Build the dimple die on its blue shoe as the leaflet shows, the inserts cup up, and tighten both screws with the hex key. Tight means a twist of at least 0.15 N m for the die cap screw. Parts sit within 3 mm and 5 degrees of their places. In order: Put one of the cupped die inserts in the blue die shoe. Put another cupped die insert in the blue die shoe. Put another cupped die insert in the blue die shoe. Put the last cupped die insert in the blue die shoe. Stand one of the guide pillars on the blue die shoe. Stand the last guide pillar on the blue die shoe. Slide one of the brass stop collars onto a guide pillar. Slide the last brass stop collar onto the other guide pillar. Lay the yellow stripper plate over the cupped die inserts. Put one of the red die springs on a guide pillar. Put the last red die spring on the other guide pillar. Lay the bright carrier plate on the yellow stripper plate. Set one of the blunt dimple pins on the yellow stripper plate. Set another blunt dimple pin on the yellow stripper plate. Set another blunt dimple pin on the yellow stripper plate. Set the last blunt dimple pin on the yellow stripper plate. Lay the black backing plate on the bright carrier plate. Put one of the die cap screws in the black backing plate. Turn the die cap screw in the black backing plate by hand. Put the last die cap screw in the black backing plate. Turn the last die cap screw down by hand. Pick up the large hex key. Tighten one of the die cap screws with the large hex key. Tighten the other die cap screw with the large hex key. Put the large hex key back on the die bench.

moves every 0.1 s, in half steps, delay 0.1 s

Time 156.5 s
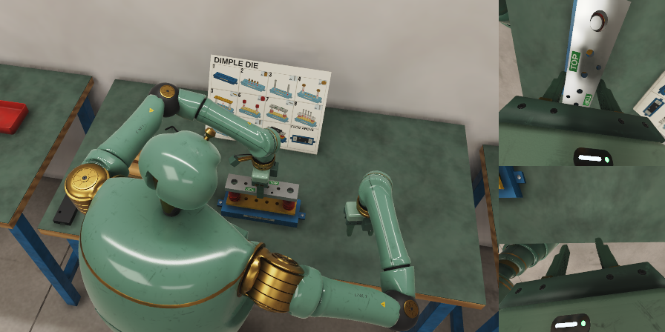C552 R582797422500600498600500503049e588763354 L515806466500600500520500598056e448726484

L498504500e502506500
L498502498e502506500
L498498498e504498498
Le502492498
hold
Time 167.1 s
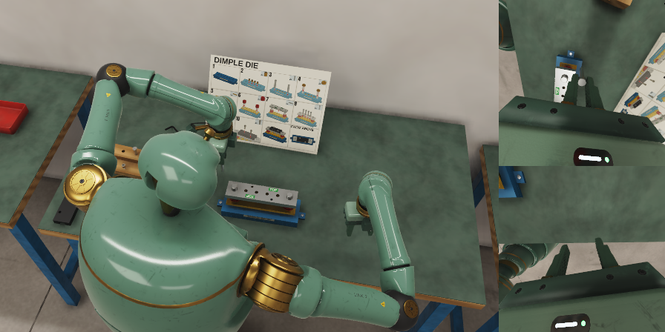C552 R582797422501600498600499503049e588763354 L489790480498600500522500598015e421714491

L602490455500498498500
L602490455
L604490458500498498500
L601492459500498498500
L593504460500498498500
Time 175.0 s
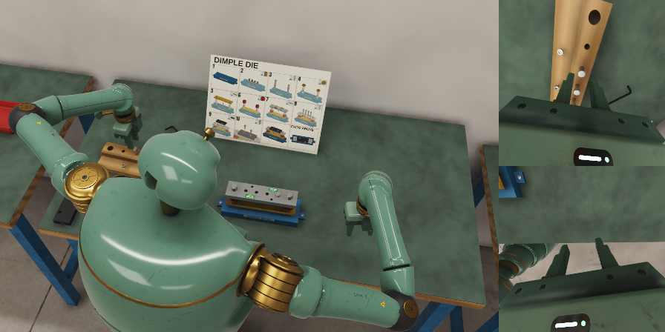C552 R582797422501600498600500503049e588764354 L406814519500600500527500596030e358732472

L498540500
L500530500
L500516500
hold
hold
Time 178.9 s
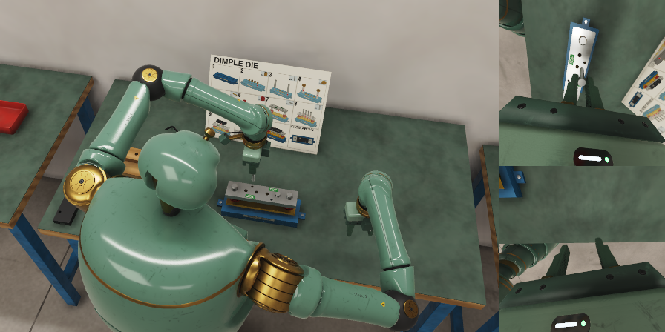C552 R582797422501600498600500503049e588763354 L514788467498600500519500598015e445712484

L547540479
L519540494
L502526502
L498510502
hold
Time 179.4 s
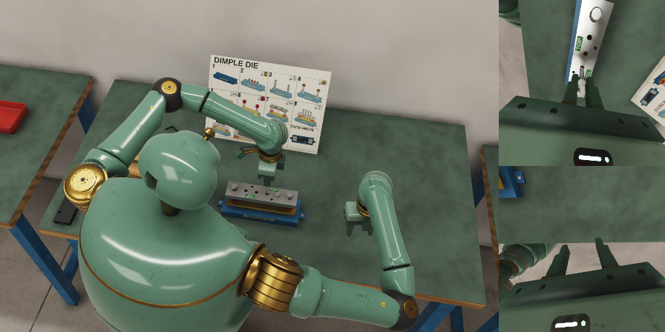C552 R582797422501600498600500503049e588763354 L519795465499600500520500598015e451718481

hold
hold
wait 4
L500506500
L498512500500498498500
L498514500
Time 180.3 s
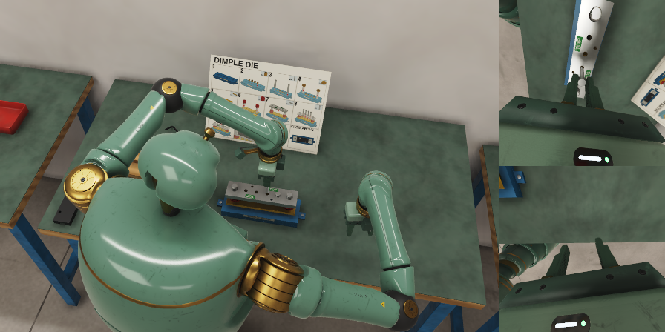C552 R582797422500600498600500503049e588763354 L519796465499600500519500598015e451719482

L498512500
L500512500
L500510500
hold
hold
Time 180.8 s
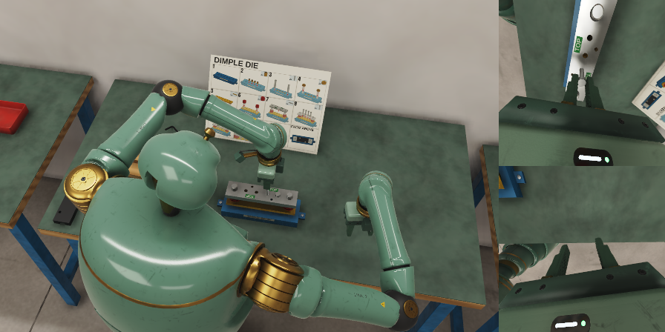C552 R582797422500600498600500503049e588763354 L518799465500600500519500598015e451720482

hold
L500518498
L500538498
L500548500
L498544500
L498534500
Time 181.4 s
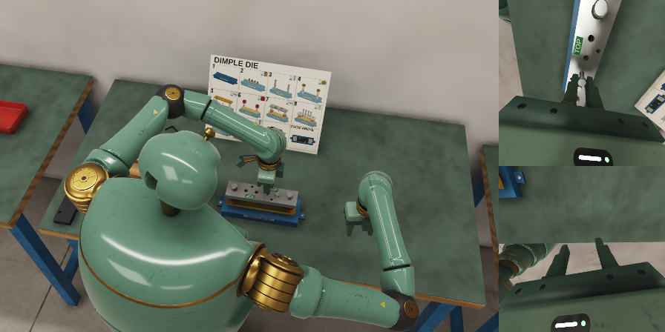C552 R582797422500600498600500503049e588764354 L519807465500600500519500598015e452726482

L500522500
L500510500
hold
hold
L498500500500500500510
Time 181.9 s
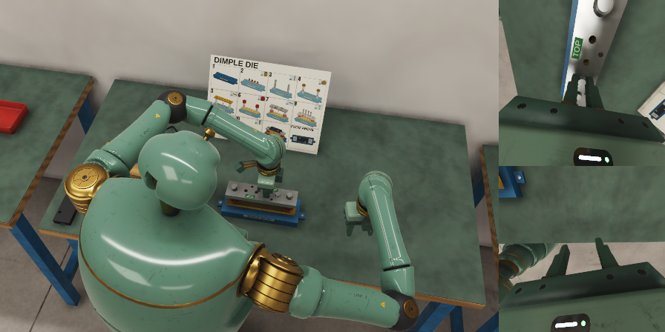C552 R582797422500600498600500503049e588763354 L519811465500600500519500598015e453728482

hold
hold
hold
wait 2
L490474503
L475452511500502500505
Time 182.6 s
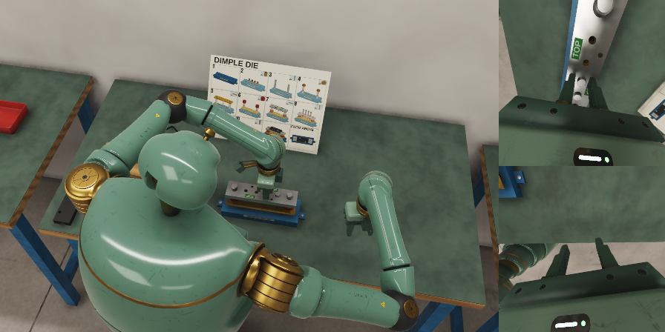C552 R582797422500600498600500503049e588764354 L518809466500600500519500598025e452727482

L442454528e445456526
L415474540
L400484547500502502500
L396486548
L396488548500502502500
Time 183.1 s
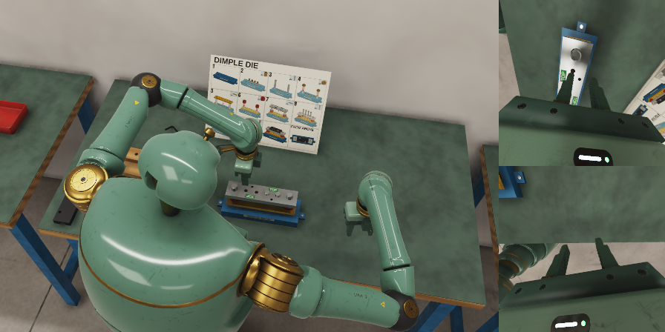C552 R582797422500600498600500503049e588764354 L497801476500600500520500598030e431719490

L396490548
L398494551500504502500
L396500550
L396504548
L396508548500502500500
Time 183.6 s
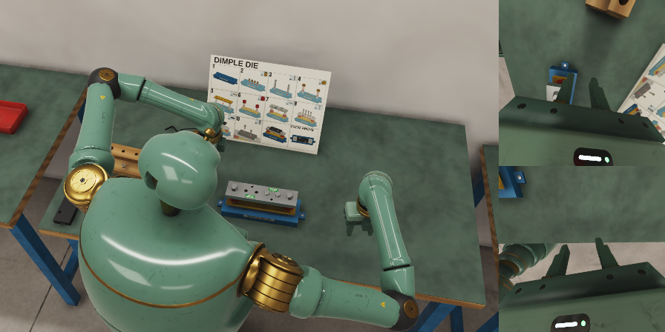C552 R582797422500600498600500503049e588764354 L468800491500600500523500597030e402720492

L398512549
L398516549500504502500
L398518547
L400520547500502502500
L402524547e427516465
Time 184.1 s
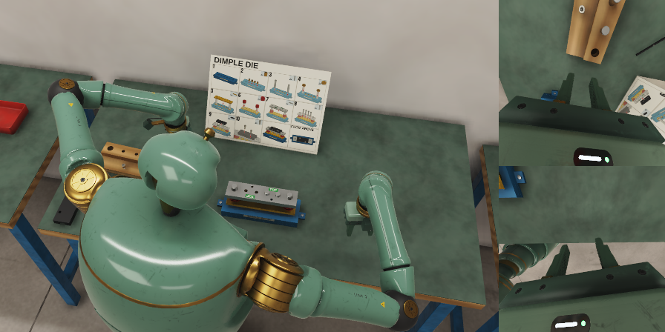C552 R582797422500600498600500503049e588764354 L441805504500600500525501597030e377725486

L402526547502502500500e436514464
L406528544
L413526540500502502500
L432520532500502502500
L453514523
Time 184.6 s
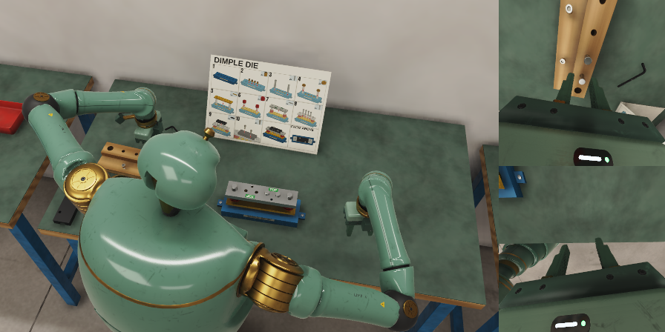C552 R582797422500600498600500503049e588764354 L421811514500600499527501596030e364729478

L477508511
hold
L500498500
hold
hold
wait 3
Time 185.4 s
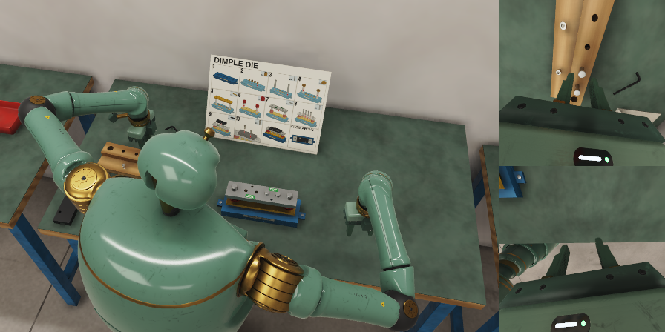C552 R582797422500600498600500503049e588763354 L418812515499600500527500596030e363730477

hold
L500518500
L500538500
L498540500
L498530500
L500516498
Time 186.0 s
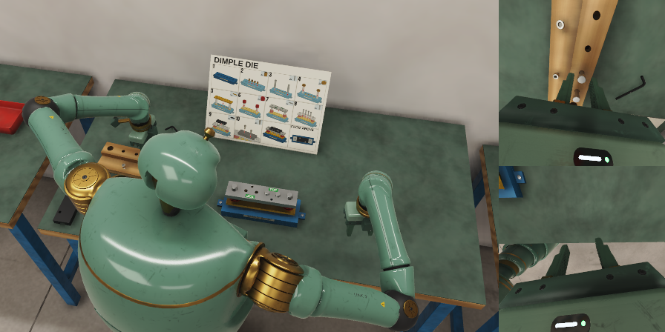C552 R582797422500600498600500503049e588763354 L418820516499600500527501596030e365732478

L500506498
hold
L500498500500500500470
hold
hold
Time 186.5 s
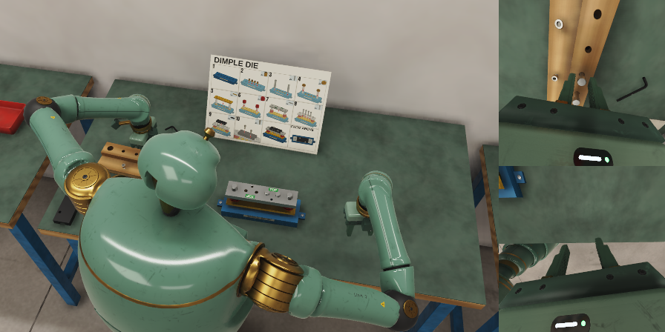C552 R582797422500600498600500503049e588763354 L418820515499600500527501596015e365732478

hold
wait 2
L498476500
L500452500
L502434498
L509430493
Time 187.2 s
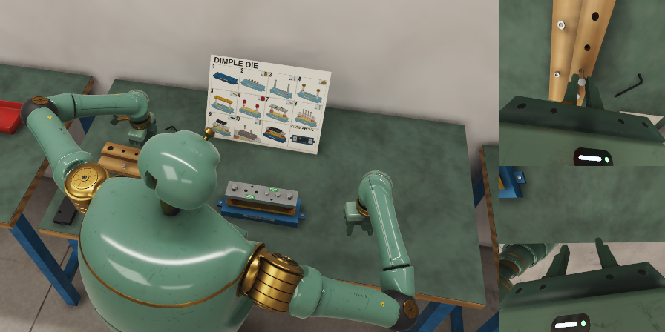C552 R582797422500600498600500503049e588763354 L418812516499600500527500596015e363730477

L534430482e502470502
L562436467
L583446457500498502500
L594456453
L596464451498498500500
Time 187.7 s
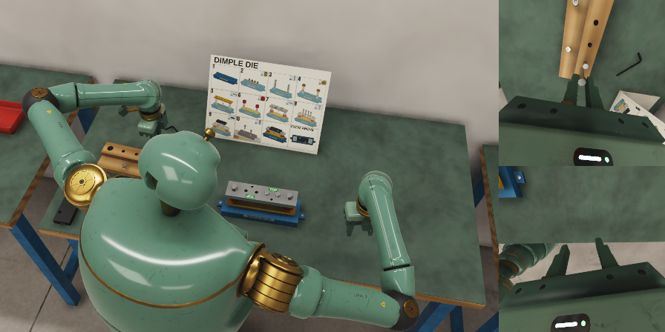C552 R582797422501600498600500503049e588764354 L435797507498600501526500597015e370723481

L597468449498496498500
L599470449
L599472449
L599478447500498500500e594464525
L601482449
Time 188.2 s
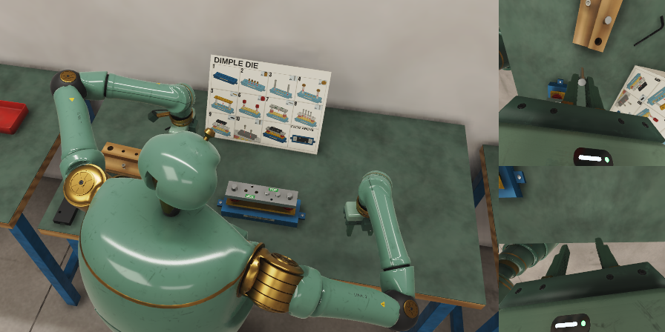C552 R582797422501600498600499503049e589764354 L460790493499600500523500597015e391715489

L601488449500498500500
L601492449500496498500
L599496447
L601500447498498498500
L601504449498498498500
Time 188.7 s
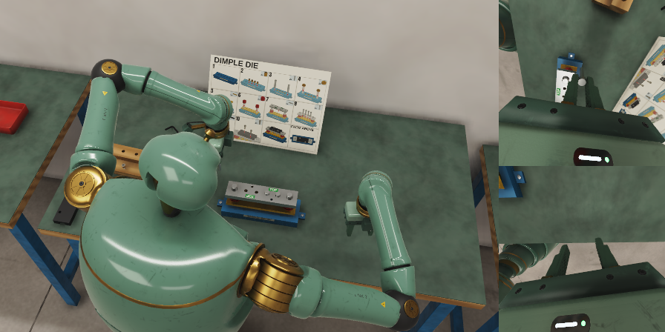C552 R582797422501600498600499503049e589764354 L489788478498600500521500598015e419710490

L601508449500498498500
L594510451500498498500
L586512456500498498500
L558522470500498498500
L530530485
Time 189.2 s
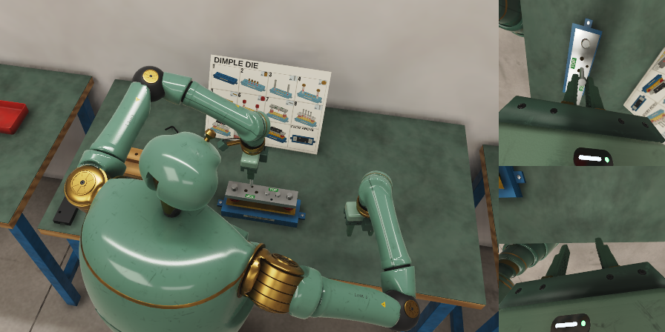C552 R582797422501600498600500503049e589764354 L509792467498600500519500598015e443713485

L510522497
hold
hold
hold
hold
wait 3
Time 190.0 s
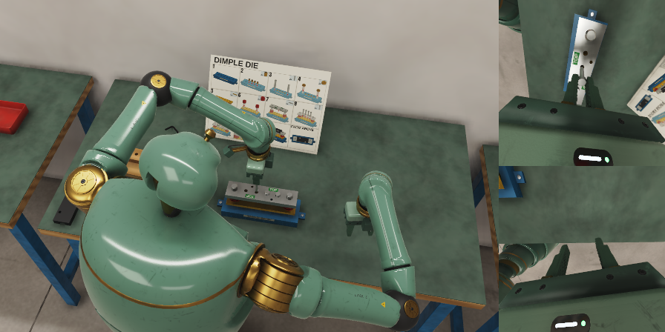C552 R582797422500600498600500503049e589764354 L510795467499600500519500598015e444715485

hold
L498506500
L498512500
L498514500
L498512500
L500512500
L500510500
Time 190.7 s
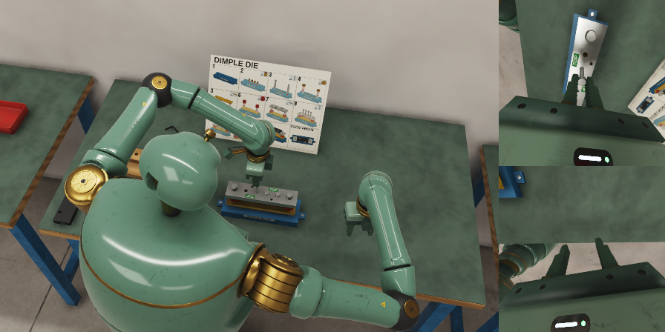C552 R582797422500600498600500503049e589764354 L510798467499600500519500598015e445717485

hold
hold
hold
L498518500
L500538500
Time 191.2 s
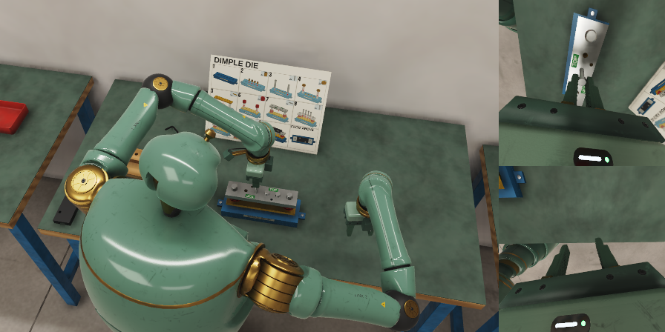C552 R582797422500600498600500503049e589764354 L510799467499600500519500598015e445719485

L500548498
L498544498
L498534500
L500522500
L500510500
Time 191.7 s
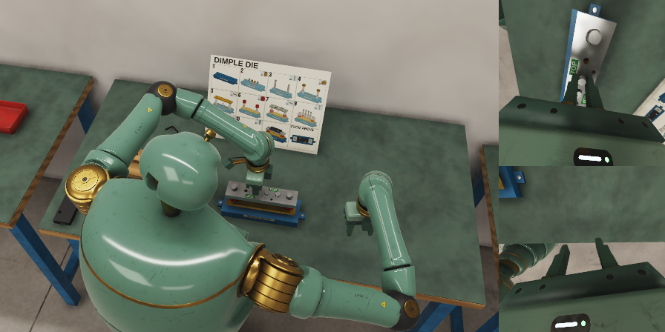C552 R582797422500600498600500503049e589764354 L510810467499600500519500598015e446726485

hold
hold
L498500500500500500510
hold
hold
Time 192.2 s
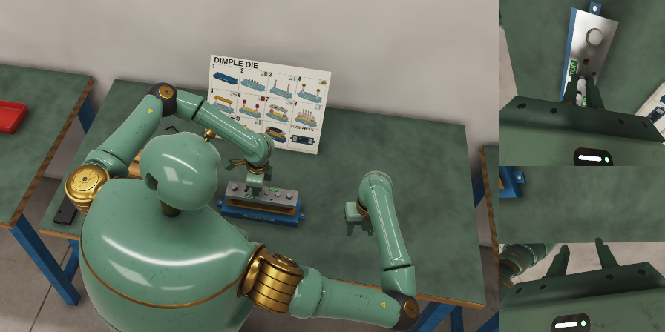C552 R582797422500600498600500503049e589764354 L510811467499600500519500598025e446726485

L500498498
hold
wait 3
L496470502
L487446505500500500505
L459450521
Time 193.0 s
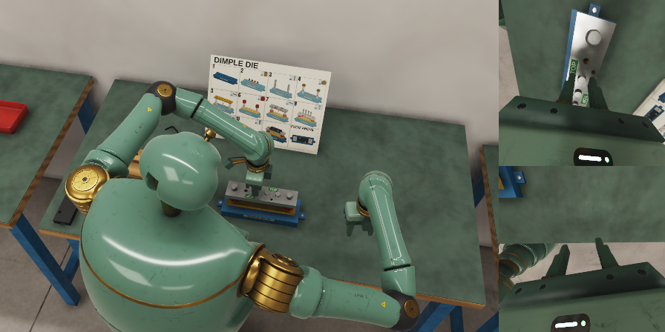C552 R582797422500600498600500503049e589764354 L508804468499600500519500598030e445722486

L429474538500502500500
L412496548e412486526
L407508552500504500500
L406512549
L406516547500502502500
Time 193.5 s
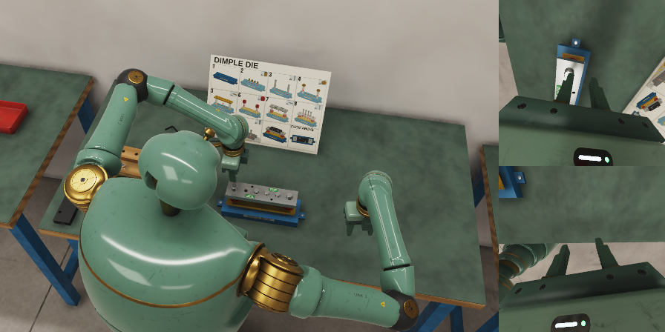C552 R582797422500600498600500503049e588764354 L488803480500600500521500598030e422719492

L408514550500502502500
L406514549500504502500
L408512550
L408514550500502500500
L408514550500502500500
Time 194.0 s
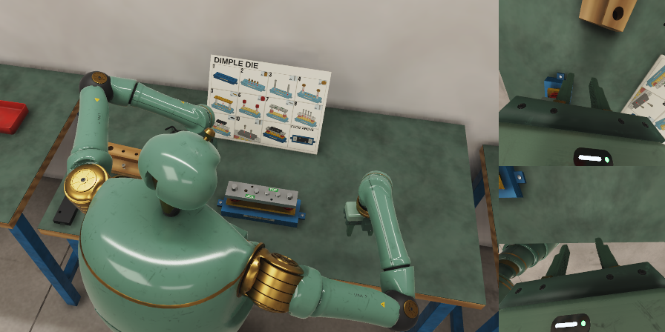C552 R582797422500600498600500503049e588764354 L461808495500600500524500597030e397723492

L408514550
L408514550502502502500
L408512550500504502500
L412512548e439510473
L421510543500502500500e449506474
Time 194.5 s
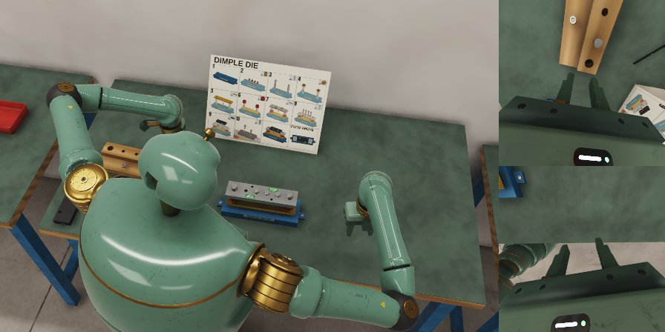C552 R582797422500600498600500503049e588764354 L440811507500600499526501596030e376727485

L438508533502502500500e462504480
L457506523
L479502512
L494500503
hold
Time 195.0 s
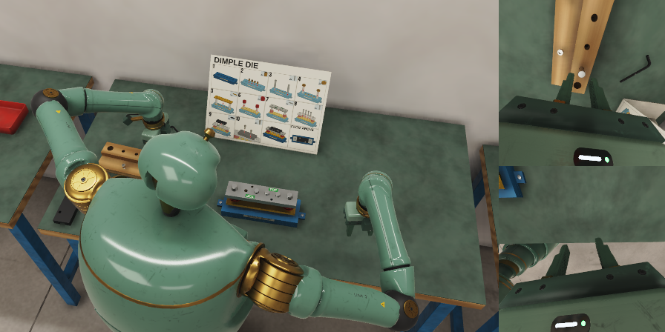C552 R582797422500600498600500503049e588764354 L430812512500600500527500596030e370728482

hold
hold
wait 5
L500518500
L500538500
L498540500
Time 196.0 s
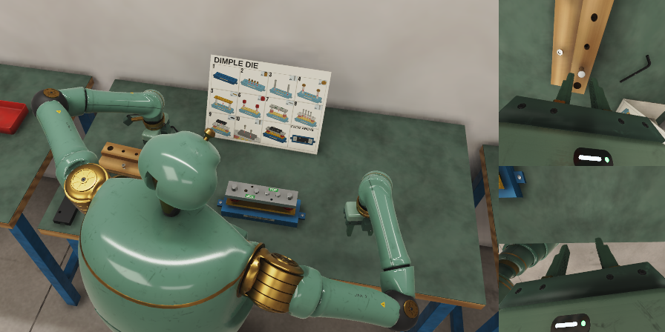C552 R582797422501600498600500503049e588764354 L430815512499600500527500596030e372730483

L498530500
L500516498
L500506498
hold
L500498500500500500470
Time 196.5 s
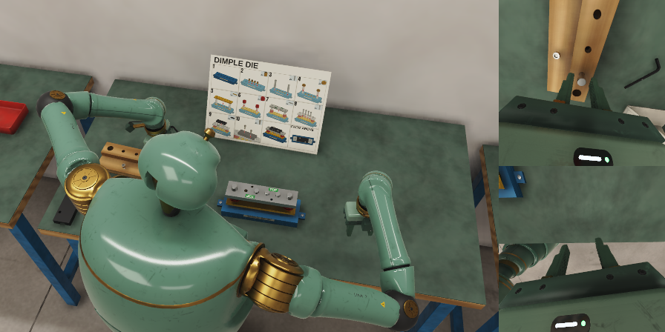C552 R582797422500600498600500503049e588764354 L430821512499600500527500596030e373731483

hold
hold
hold
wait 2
L498478498
L500454498
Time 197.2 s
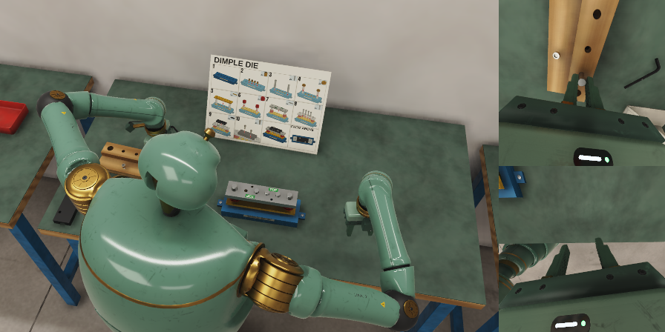C552 R582797422500600498600500503049e588764354 L430819512499600500527500596015e372731483

L500440498
L504438496
L528438483500506500500
L556442468500510500500
L578454455500514502500e549468526
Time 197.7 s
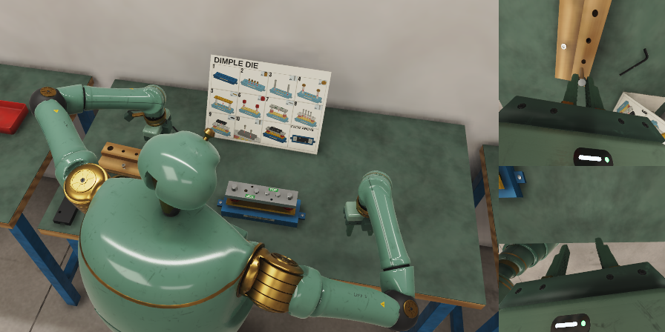C552 R582797422501600498600500503049e588764354 L438802508500600501532500595015e372725483

L587468448498514502500e563470529
L589476446498516500500e569472530
L589478446500516498500e573476529
L589478446500516498500
L591476446500516500500
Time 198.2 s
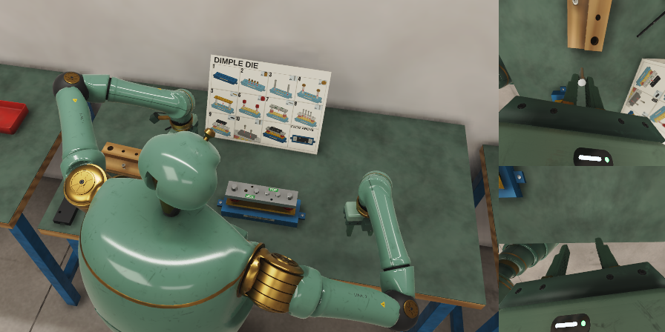C552 R582797422501600498600499503049e588763354 L459796495499600500544500590015e390718490

L591478446498516500500
L591478446498516498500
L589478448500516498500
L589476448500516498500
L591476446500516500500
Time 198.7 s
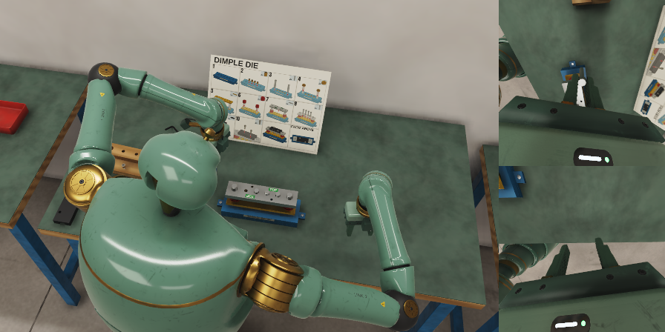C552 R582797422501600498600499503049e588764354 L485790479499600500558501582015e415713491

L589480446500516500500
L582494451500514498500
L567512459500512498500
L541528477
L515536492
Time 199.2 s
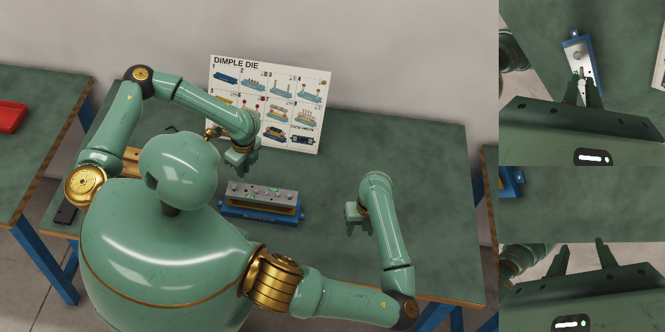C552 R582797422501600498600500503049e588764354 L502792469499600500565501576015e435714488

L500524500
L498508500
hold
hold
hold
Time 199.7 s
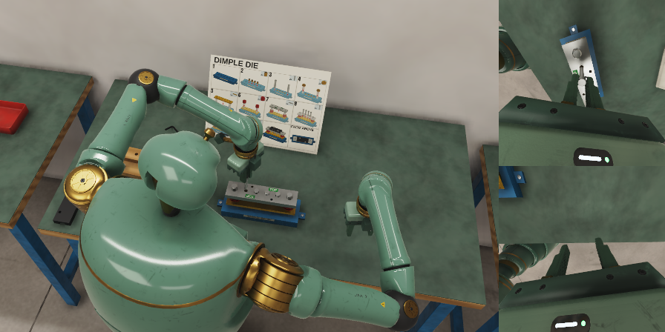C552 R582797422500600498600500503049e588764354 L502795469499600500565500576015e436716488

hold
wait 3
L498506500
L498512500
L498514500
L498512500
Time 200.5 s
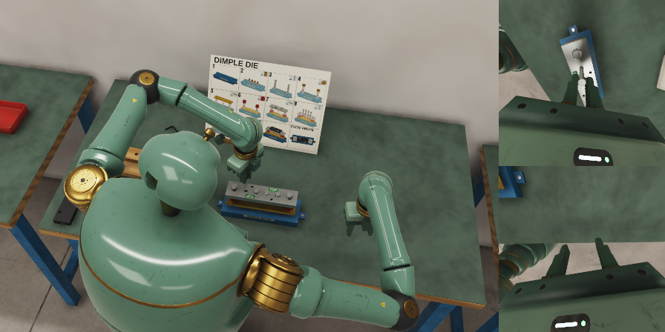C552 R582797422500600498600500503049e588764354 L502797469499600500565500576015e436718488

L500512500
L500510500
L498506498
hold
hold
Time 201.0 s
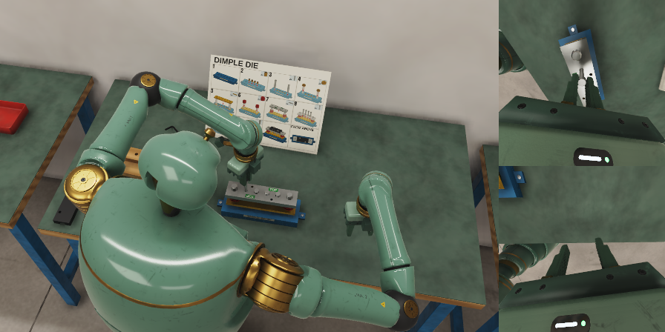C552 R582797422500600498600500503049e588764354 L502799469499600500565500576015e436719489

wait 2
L500518500
L500538500
L498548500
L498544500
L498532500
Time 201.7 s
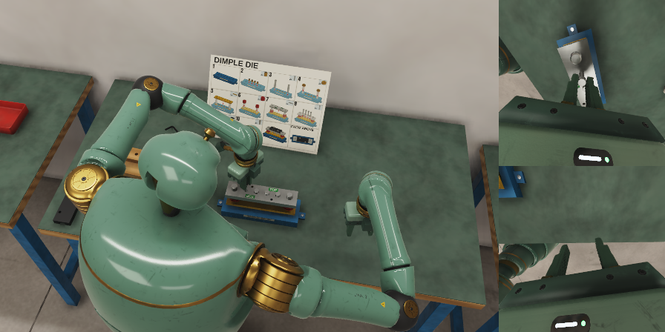C552 R582797422500600498600500503049e588764354 L502807469499600500565500576015e437725489

L500522498
L500510500
hold
L498500500
hold
hold
